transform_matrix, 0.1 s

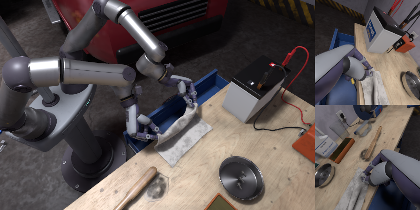R 610 -86 982, 80 12 -59, -11 -93 -34, 0, tips 17 38 138, 23 55 138, 6 32 80, -11 28 71. L 700 111 982, 65 -54 -53, -46 -84 28, 0, tips 16 -40 138, 23 -55 138, 5 -32 81, -11 -28 70. Camera 750 -414 1654, -22 56 -80, 94 35 -2
right matrix: 0.587 -0.113 0.802 0.610 -0.342 -0.932 0.120 -0.086 0.734 -0.344 -0.586 0.982; gripper: 0.000; thumb: 0.017 0.038 0.138; index: 0.023 0.055 0.138; middle: 0.006 0.032 0.080; ring: -0.011 0.028 0.071
left matrix: 0.598 -0.462 0.655 0.700 -0.062 -0.841 -0.537 0.111 0.799 0.280 -0.532 0.982; gripper: 0.000; thumb: 0.016 -0.040 0.138; index: 0.023 -0.055 0.138; middle: 0.005 -0.032 0.081; ring: -0.011 -0.028 0.070

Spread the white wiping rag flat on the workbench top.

right matrix: 0.611 -0.138 0.780 0.585 -0.355 -0.928 0.114 -0.074 0.707 -0.347 -0.616 0.961; thumb: 0.018 0.060 0.130; index: 0.021 0.036 0.130; middle: 0.005 0.032 0.079
left matrix: 0.671 -0.441 0.596 0.676 -0.071 -0.838 -0.541 0.123 0.738 0.320 -0.594 0.961; thumb: 0.018 -0.060 0.130; index: 0.021 -0.038 0.130; middle: 0.005 -0.032 0.079
